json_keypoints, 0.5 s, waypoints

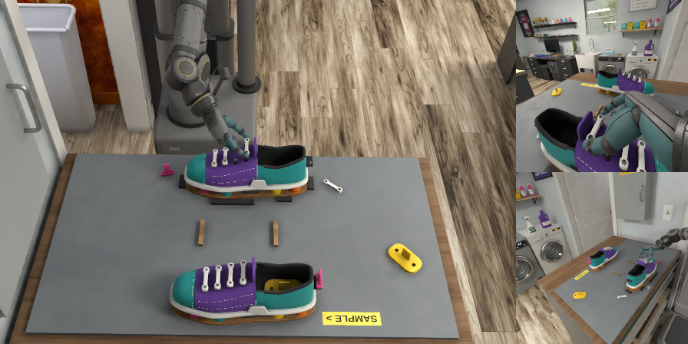R 396 164 1004, 0 72 -69, 100 1 1, 32, tips 13 9 104, 12 69 105, 5 38 53. Base. Camera 1364 192 1997, -67 0 -75, -1 100 1
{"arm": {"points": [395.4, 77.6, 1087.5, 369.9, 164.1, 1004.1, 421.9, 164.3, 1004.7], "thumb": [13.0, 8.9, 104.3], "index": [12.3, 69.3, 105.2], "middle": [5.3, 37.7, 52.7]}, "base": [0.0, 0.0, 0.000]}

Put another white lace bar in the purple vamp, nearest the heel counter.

{"arm": {"points": [396.2, 77.8, 1075.8, 378.2, 164.3, 992.6, 415.2, 164.5, 993.1], "thumb": [13.5, 17.5, 103.6], "index": [13.0, 61.1, 104.6], "middle": [5.3, 37.7, 52.6]}, "base": [0.0, 0.2, 0.000]}
